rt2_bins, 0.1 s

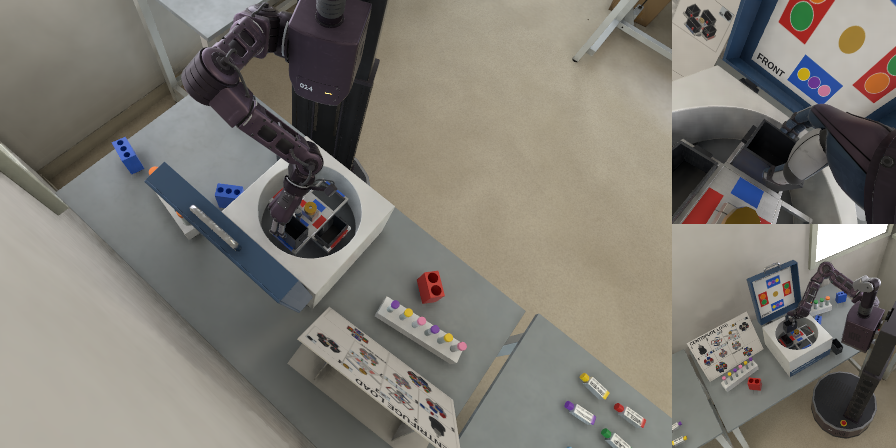R 480 38 946, 6 11 -99, 90 -43 1, 44, tips 13 9 105, 20 66 105, 5 66 105, -8 36 47, -18 35 43. Base. Camera 860 171 1932, -39 -2 -92, -27 96 10

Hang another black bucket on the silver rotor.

0 128 128 122 128 128 128 161 128 128 128 128 128 128 128 128 128 128 128 128 128 128 128 128 128 128
